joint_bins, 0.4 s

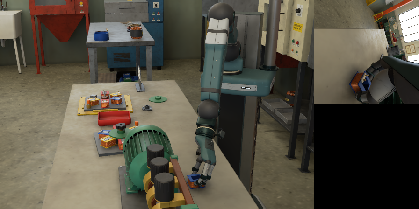R joints -5 53 100 -17 -39, 685 49 24, 26 -36 -90, 81 58 0, 39, tips 15 20 124, 21 74 125, 4 74 125. Torso joints 635. Base. Camera 1774 352 681, -87 -36 -33, -38 93 -1

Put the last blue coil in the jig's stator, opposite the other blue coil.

133 129 114 160 204 64 128 128 128 128 128 128 128 128 128 128 128 128 128
